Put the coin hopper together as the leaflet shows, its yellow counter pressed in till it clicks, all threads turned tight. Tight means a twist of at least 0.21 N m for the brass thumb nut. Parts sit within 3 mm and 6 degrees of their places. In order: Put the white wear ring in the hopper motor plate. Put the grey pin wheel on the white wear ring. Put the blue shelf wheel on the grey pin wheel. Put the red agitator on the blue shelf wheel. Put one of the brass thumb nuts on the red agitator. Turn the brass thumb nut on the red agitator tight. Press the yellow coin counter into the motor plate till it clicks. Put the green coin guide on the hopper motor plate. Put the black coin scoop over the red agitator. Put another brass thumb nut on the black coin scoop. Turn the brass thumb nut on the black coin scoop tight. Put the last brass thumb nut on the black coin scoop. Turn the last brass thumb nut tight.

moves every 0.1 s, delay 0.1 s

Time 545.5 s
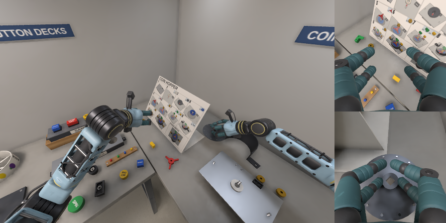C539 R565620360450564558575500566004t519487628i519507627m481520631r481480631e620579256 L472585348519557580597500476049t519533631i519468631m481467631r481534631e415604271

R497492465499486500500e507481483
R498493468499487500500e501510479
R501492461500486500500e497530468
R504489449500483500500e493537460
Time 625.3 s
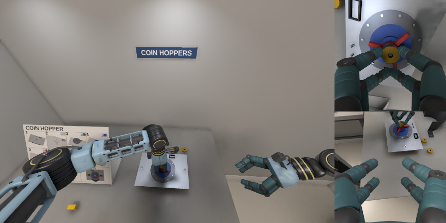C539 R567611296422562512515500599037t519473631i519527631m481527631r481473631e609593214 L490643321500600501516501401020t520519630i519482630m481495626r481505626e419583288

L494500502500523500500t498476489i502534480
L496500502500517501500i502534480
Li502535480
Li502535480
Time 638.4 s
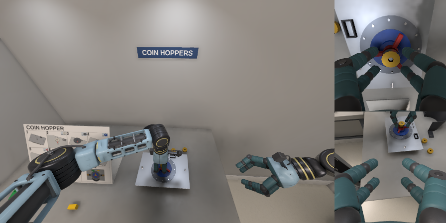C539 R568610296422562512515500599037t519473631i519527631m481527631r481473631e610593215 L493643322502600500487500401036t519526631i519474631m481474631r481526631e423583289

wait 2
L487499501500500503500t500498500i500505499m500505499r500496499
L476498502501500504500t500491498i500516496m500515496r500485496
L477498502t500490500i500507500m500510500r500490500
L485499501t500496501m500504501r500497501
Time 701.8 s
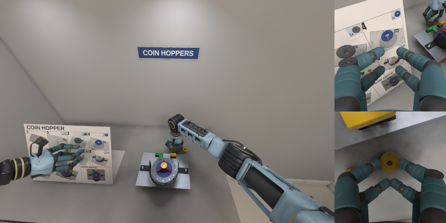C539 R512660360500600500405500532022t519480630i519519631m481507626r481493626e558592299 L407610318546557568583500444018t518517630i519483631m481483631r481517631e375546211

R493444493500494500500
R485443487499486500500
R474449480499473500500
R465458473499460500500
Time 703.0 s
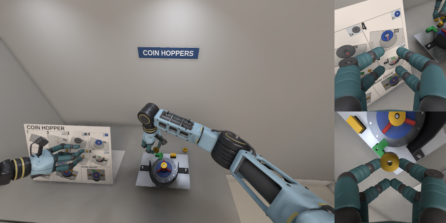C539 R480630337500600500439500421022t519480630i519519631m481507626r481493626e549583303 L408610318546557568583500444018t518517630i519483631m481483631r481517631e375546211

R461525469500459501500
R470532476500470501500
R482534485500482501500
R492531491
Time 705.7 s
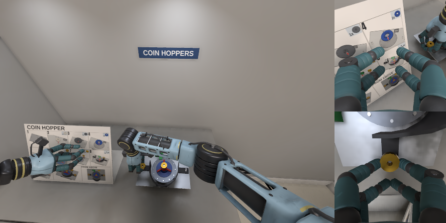C539 R463650325502600501494501400023t519480631i519519631m481507626r481493626e534588297 L408610318546557568583500444018t518517630i519483631m481483631r481517631e376546211

Rt500503499i500496499m500499500
Rt500499500i500501500m500501500r500499500
R502500499t500497500i500503500m500503500r500497500
Rt500496500i500504500m500504500r500496500
hold
Rt500499500i500501500m500508502r500493502
Rm500510503r500491503
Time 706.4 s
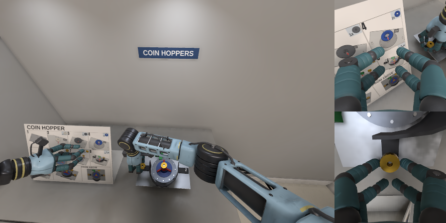C539 R463650325502600501494501400031t519476631i519523631m481511627r481489627e534588297 L408610318546557568583500444018t518517630i519483631m481483631r481517631e376546211

R501499501i500501500m500510503r500490503
R501498510500500501500m500508503r500492503
R499497518m500506502r500494502
R486498514
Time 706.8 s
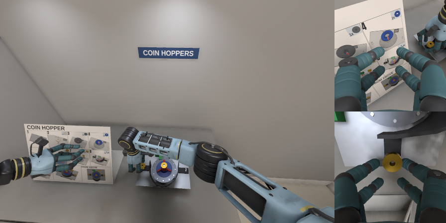C539 R463650326501600500494500400034t519476631i519527631m481521630r481479630e533588297 L408610318546557568583500444018t518517630i519483631m481483631r481517631e376546211

R474499503500500501500i500494499
R480499487i500489498e481493493
R498499474i500492499
R524499471i500498500r500499500
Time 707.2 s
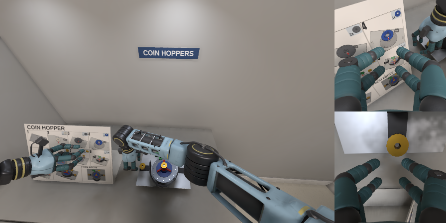C539 R457650327501600500494500400032t519476631i519524631m481523631r481477631e525584294 L408611318546557568583500444018t518517630i519483631m481483631r481517631e376546211

R543499477
R544499494
R533501509i500501500
R505500521t501508499
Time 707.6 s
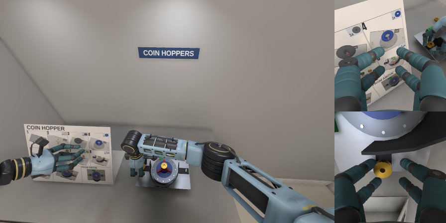C539 R468650321500600501494501400034t518473631i519523631m481523631r481476631e540589298 L408610317546557568583500444018t518517630i519483631m481483631r481517631e375546211

R479500527t500502500
R462500519
R458499505
R474499488t500499500i500490499e474492491
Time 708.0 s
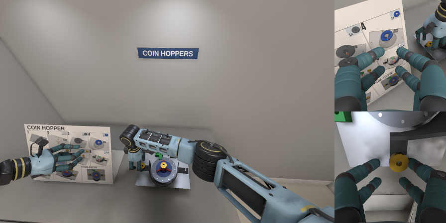C539 R461650329500600499494499400040t519477631i519533632m481523631r481476631e532586297 L407610318546557568583500444018t518517630i519483631m481483631r481517631e375546212

R497499474i500492499e508504504
R525499471i500497499
R543499477i500499500
R543499494
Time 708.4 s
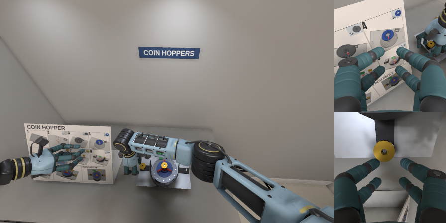C539 R461650322500600501494501400033t518474631i519523631m481523631r481476631e532586297 L408610318546557568583500444018t518517630i519483631m481483631r481517631e376546211

R532500509t501507499i500501500
R505499522t500508499
R479500527t500502500
R462500519
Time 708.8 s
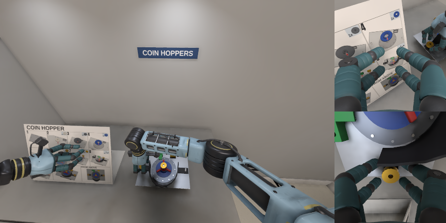C539 R468650326500600500494500400031t519476631i519524631m481523631r481476631e541587300 L407610318546557568583500444018t518517630i519483631m481483631r481517631e375546211

R458500504i500499500
R474499488i500489499
R496499474i500491499
R525499471i500497500
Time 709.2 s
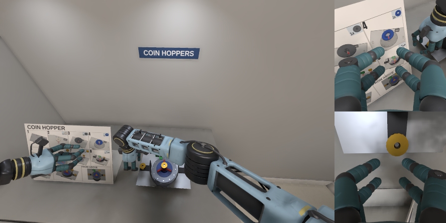C539 R457650327501600500494500400033t518476631i519525631m481523631r481476631e526583295 L408610318546557568583499444018t518517630i519483631m481483631r481517631e376546211

R543499477
R544500494i500501500
R532501509t501507499
R505499521t501508499
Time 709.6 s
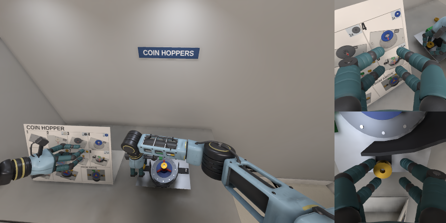C539 R468650321500600501494501400035t518473632i519524631m481523631r481476631e540588298 L408610317546557568583500444018t518517630i519483631m481483631r481517631e375546211

R479499527t500502499
R462499519
R458500505t500499500
R473500488i500489498
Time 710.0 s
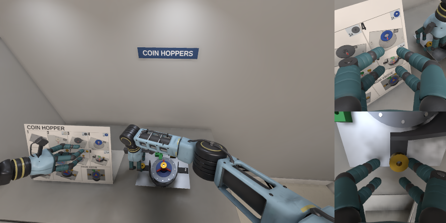C539 R461650329500600499494499400040t519477631i519533632m481523631r481476631e532586298 L407610318546557568583500444018t518517630i519483631m481483631r481517631e375546212

R496499474e507505502
R525499471i500497499e539513515
R543499477
R544500494i500501500
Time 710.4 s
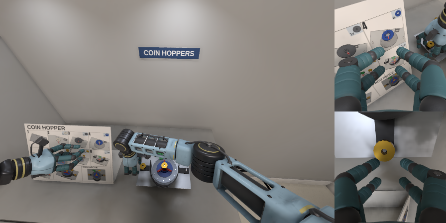C539 R461650322500600501494501400033t518474631i519523630m481523631r481476631e531586296 L408610318546557568583500444018t518517630i519483631m481483631r481517631e376546211

R532500509t501507499i500501501
R505499522t500508499
R479499527t500502499
R462500519
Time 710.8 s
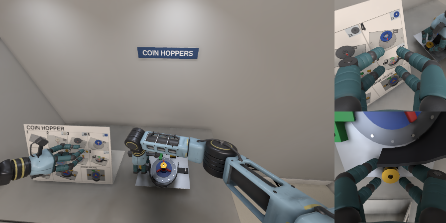C539 R468650326500600500494500400032t519477631i519524631m481523631r481476631e541587300 L407610318546557568583500444018t518517630i519483631m481483631r481517631e375546211

R458500504t500499500
R473499488i500489498
R496499474i500491498
R525499471i500497499
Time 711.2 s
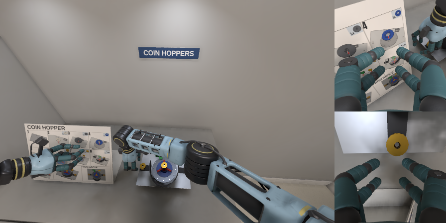C539 R457650327501600500494500400033t519476631i519525631m481523631r481476631e526583294 L408611318546557568583499444018t518517630i519483631m481483631r481517631e376546211

R544499477
R544500494
R532501509t501507499
R504500522t500508499
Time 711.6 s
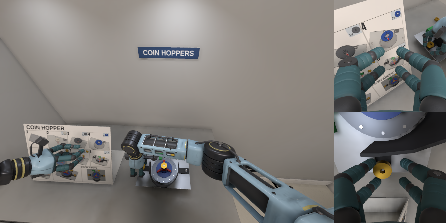C539 R468650321500600501494501400035t518472631i519523631m481523631r481476631e540588298 L408610317546557568583500444018t518517630i519483631m481483631r481517631e375546211

R479500528t500503500
R462499519t500501500
R458499504t500499500
R473499488i500489499
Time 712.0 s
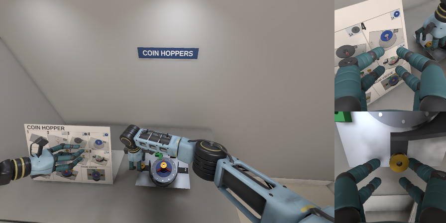C539 R461650329500600499494499400040t519477631i519533632m481523631r481476631e532585298 L407610318546557568583500444018t518517630i519483631m481483631r481517631e375546212

R496499475i500492499e508504502
R525499471i500497500
R543499477i500499500
R544500494i500501500
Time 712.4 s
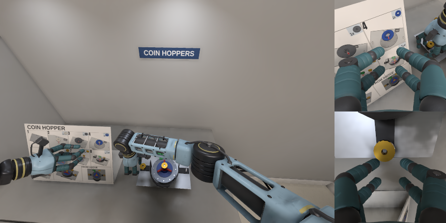C539 R461650322500600501494501400033t518474631i519523631m481523631r481476631e531586296 L408610318546557568583500444018t518517630i519483631m481483631r481517631e376546211

R532501509t501507499
R505499521t501508499
R479499527t500502500
R462499519
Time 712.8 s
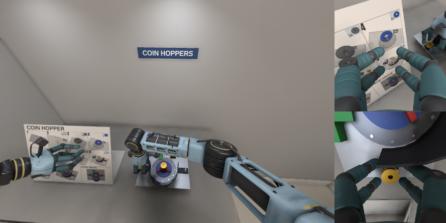C539 R468651326500600500494500400031t519477631i519524631m481523631r481476631e541588300 L407610318546557568583500444018t518517630i519483631m481483631r481517631e375546211

R458500505
R473499488i500489499
R496499474i500491499
R525499471i500497500
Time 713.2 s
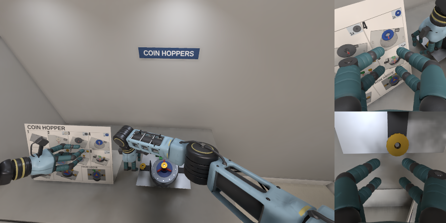C539 R457651327501600500494500400033t518476631i519525631m481523631r481476631e526583294 L408611318546557568583499444018t518517630i519483631m481483631r481517631e376546211

R544499477
R544500494i500501500
R533501509
R505500522t501508498
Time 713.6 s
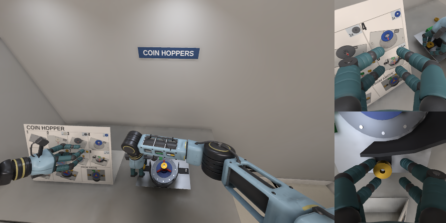C539 R468651321500600501494501400035t518473632i519524631m481523631r481476631e540588298 L408610317546557568583500444018t518517630i519483631m481483631r481517631e375546211

R479499527t500502499
R461499519
R459499505
R483500493i500489498
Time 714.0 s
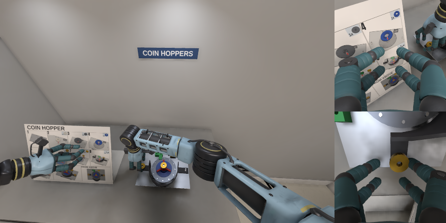C539 R461651329500600499494499400041t518477631i519533632m481523631r481476631e532586298 L407610318546557568583500444018t518517630i519483631m481483631r481517631e375546212

R511500485i500491498e521506508
R523499486i500497499
hold
R508499495
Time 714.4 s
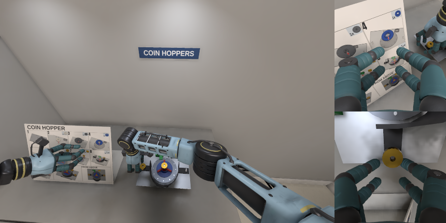C539 R462651325500600500494500400031t518476631i519523631m481523631r481476631e533586297 L408610318546557568583500444018t518517630i519483631m481483631r481517631e376546211

hold
hold
hold
hold
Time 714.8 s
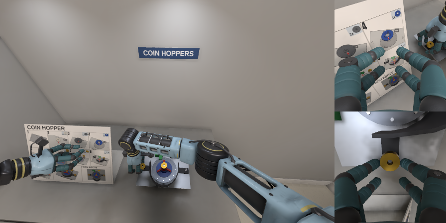C539 R463651325500600500494500400031t518476631i519523631m481523631r481476631e535586298 L408610318546557568583500444018t518517630i519483631m481483631r481517631e376546211

Re498492504
Re497487506
R501499507
R501499516
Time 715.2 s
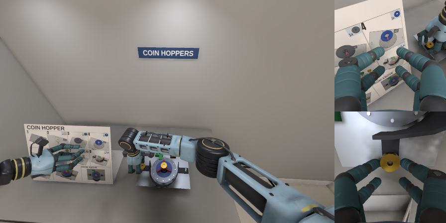C539 R463651325500600500494500400031t518476631i519523631m481523631r481476631e534584299 L408610318546557568583500444018t518517630i519483631m481483631r481517631e375546211

R490499515
R476499507500500500500i500497500
R477499492i500491499
R491499477i500492499
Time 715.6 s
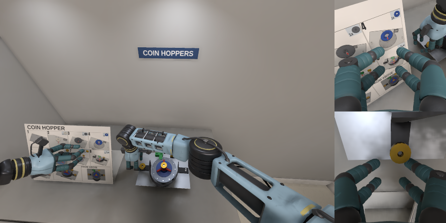C539 R458651329500600499494499400035t518476631i519528631m481523631r481476631e527581297 L408610318546557568583500444018t518517630i519483631m481483631r481517631e375546212

R516499471i500497500
R539499474
R545499489i500501500
R539500506t501503500
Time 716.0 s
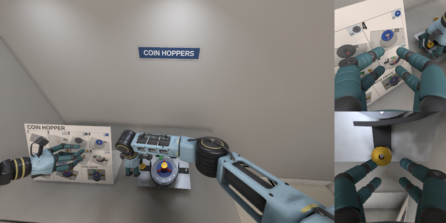C539 R463650321500600501495501400038t517469632i519523631m481523631r481476631e535583299 L408610318546557568583500444018t518517630i519483631m481483631r481517631e376546211

R514500518t501509499
R486499527
R465500521t500501500
R457500509
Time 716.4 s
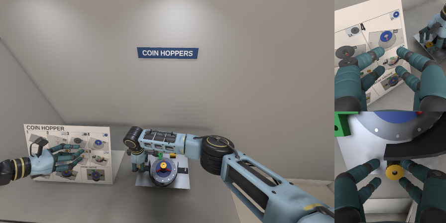C539 R465650328500600499494499400035t518477631i519527631m481523631r481476631e537584301 L407610318546557568583500444018t518517630i519483631m481483631r481517631e375546211

R468500492i500491499
R489500477i500490499
R517499471i500497500
R540498474
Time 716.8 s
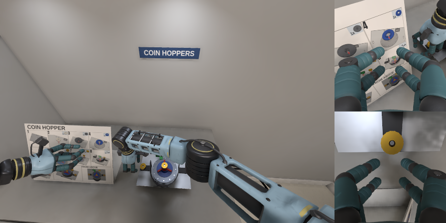C539 R457651324501600500494500400031t518476631i519524631m481523631r481476631e527582295 L408610318546557568583499444018t518517630i519483631m481483631r481517631e377546211

R545498489e549506517
R538500506e534500511
R514500518t501510498
R486500527
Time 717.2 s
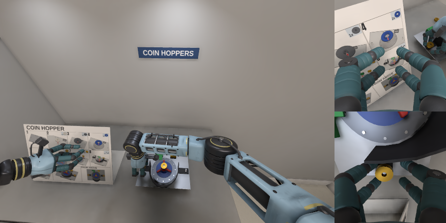C539 R469651322500600500494500400033t518474631i519524631m481523631r481476631e541585301 L408610317546557568583500444018t518517630i519483631m481483631r481517631e375546211

R465500522t500501500
R456500509
R467499493e463491484
R489499477t500499500i500490498
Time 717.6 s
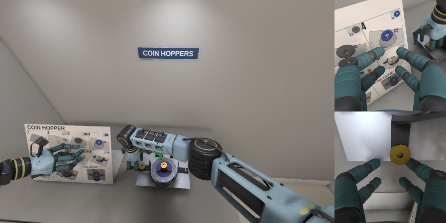C539 R458651329501600499494499400036t518477631i519529632m481523631r481476631e528582297 L407610318546557568583500444018t518517630i519483631m481483631r481517631e375546212

R517498471i500497499
R540498474
R545499489
R538500505
